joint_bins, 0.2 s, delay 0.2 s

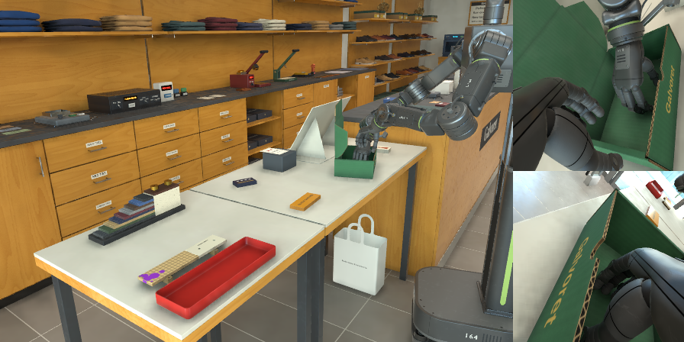R joints 45 18 -78 64 85 -41 -54, 480 1 815, -1 1 -100, 14 99 1, 47, tips 11 8 104, 18 66 105, 3 69 105, -11 68 102, -23 69 91. L joints 20 46 -46 113 41 -47 6, 455 121 936, 10 -9 -99, -71 69 -13, 45, tips 12 -11 104, 18 -68 105, 4 -68 105, -11 -68 102, -23 -70 92. Torso joints 860. Base. Camera 298 1811 1372, 34 -89 -31, -94 -35 -3

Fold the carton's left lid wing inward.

128 128 128 128 128 128 128 100 128 129 128 128 128 128 128 127 128 128 128 128 128 128 128 127 129 128 129 128 129 128 142 128 128 128 128 128 128 128 128 128 128 128 128 128 128 128 128 128 128 128
